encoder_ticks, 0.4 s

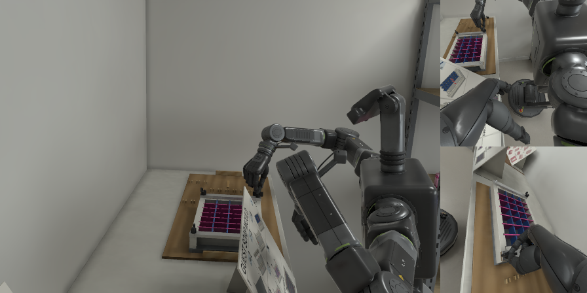R joints 112 74 -96 106 118 -66 -37, 445 -283 93, 0 0 -100, 39 92 0, 0, tips 14 40 121, 18 50 121, 7 44 69, -10 40 61, -21 40 55. L joints 77 83 -31 131 147 -102 11, 177 262 201, -58 5 -82, -35 89 30, 96, tips 15 12 123, 21 -106 124, 4 -106 125, -13 -107 122, -28 -104 102. Torso joints 210. Base. Camera 201 1240 659, 24 -94 -25, -97 -26 4
3323,2884,955,3256,3390,1297,1623,0,14,40,121,18,50,121,7,44,69,-10,40,61,-21,40,55,2924,2998,1698,3535,3720,890,2169,96,15,12,123,21,-106,124,4,-106,125,-13,-107,122,-28,-104,102,210,0,0,2048

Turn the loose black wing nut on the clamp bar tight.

3347,2928,944,3368,3192,1366,1991,4,15,33,124,15,61,125,7,44,66,-10,41,59,-21,41,53,2924,2997,1697,3534,3720,889,2170,96,15,12,123,21,-106,124,4,-106,125,-13,-107,122,-28,-104,102,210,0,0,2048
